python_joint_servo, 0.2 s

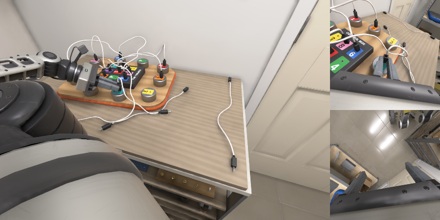R joints -6 116 28 105 -60 101 -154, 343 -381 292, 0 0 -100, 0 100 0, 110. L joints 96 128 -109 96 146 -57 93, 268 542 95, 75 -42 -52, -49 -87 0, 12. Torso joints 346. Base. Head 49 44. Camera 94 62 424, 48 55 -69, 75 -66 0
right.servo_j([-0.113, 2.017, 0.485, 1.828, -1.040, 1.771, -2.693])
right.gripper.move(0.110)
left.servo_j([1.668, 2.233, -1.905, 1.674, 2.557, -0.997, 1.620])
left.gripper.move(0.012)
torso.move(0.346)
base.move(0.000, 0.000, 0.000)
head.move(0.850, 0.759)

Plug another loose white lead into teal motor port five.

right.servo_j([-0.117, 2.023, 0.487, 1.827, -1.037, 1.769, -2.692])
left.servo_j([1.668, 2.221, -1.928, 1.668, 2.547, -0.981, 1.613])
left.gripper.move(0.000)
head.move(0.849, 0.759)
